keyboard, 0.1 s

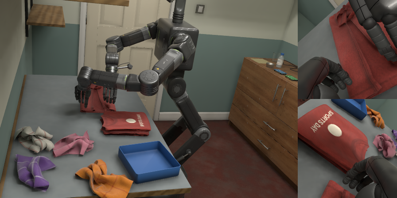R -107 716 1578, 0 100 0, 14 0 -99, 37, tips 15 21 124, 21 73 125, 4 72 125, -13 73 121, -28 75 110. L -243 730 1520, 1 100 1, 26 0 -97, 37, tips 15 -21 125, 21 -73 125, 4 -73 126, -13 -72 121, -28 -75 109. Base. Camera 784, 5 40 92, 99 -13 0

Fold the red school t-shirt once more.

R> d2 f2 s7 q1 L> x1
